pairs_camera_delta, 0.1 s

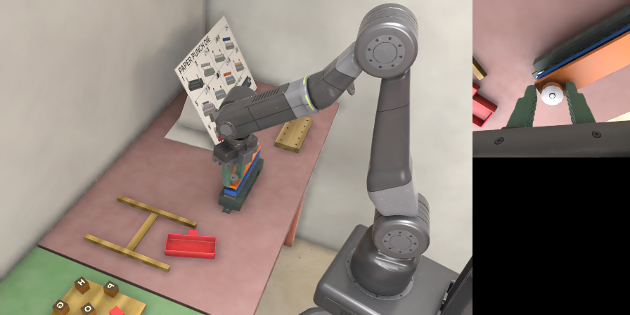R -8 52 1187, -7 76 65, 72 -41 56, 36. Base. Camera 908, 7 -76 -65

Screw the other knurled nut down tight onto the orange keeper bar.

position x=+0 y=-1 z=+0 rotation rx=+1.1 ry=-11.7 rz=-10.1 | base forward=+0 left=+0 turn_left=+0.0
